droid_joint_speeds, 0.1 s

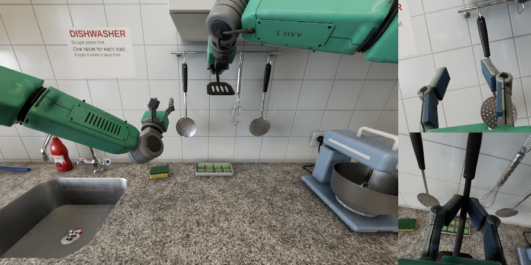R joints 129 11 80 69 70 69 -115, 695 -60 500, 90 -1 -43, -1 -100 0, 9. L joints 128 14 39 100 -7 80 -38, 697 135 391, 89 -6 46, -7 -100 0, 50. Torso joints 347. Base. Head 0 20. Camera 138 0 474, 94 0 -35, 0 -100 0

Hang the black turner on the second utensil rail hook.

[-0.03, 0.03, -0.04, 0.10, -0.05, -0.03, 0.09, 1.00, 0.00, 0.00, 0.00, 0.00, 0.00, 0.00, 0.00, 0.57, 0.001, 0.000, 0.000, 0.00, 0.00, 0.00]
